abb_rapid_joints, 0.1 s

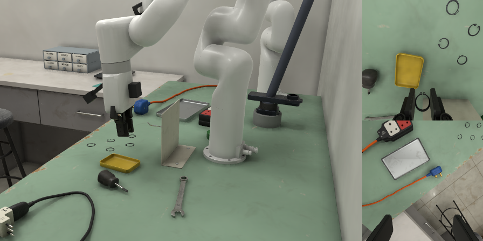R joints 31 7 6 96 5 76 -112, 467 -3 313, -3 11 -99, 54 84 7, 89. L joints -64 -23 35 157 12 49 -34, 303 485 104, -12 -1 -99, 12 -99 -1, 24. Camera -200 1304 468, 36 -87 -34, -92 -39 3
T_ROB_R: MoveAbsJ [31.0,6.6,5.6,95.8,5.5,75.6,-112.1], vmax, fine, tool0;
T_ROB_R: g_MoveTo 89.0;
T_ROB_L: MoveAbsJ [-63.8,-22.6,34.7,157.2,12.5,48.7,-34.0], vmax, fine, tool0;
T_ROB_L: g_MoveTo 24.0;

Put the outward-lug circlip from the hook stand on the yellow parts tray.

T_ROB_L: MoveAbsJ [-60.7,-22.5,27.9,164.5,21.3,33.6,-44.2], vmax, fine, tool0;
T_ROB_L: g_MoveTo 19.3;
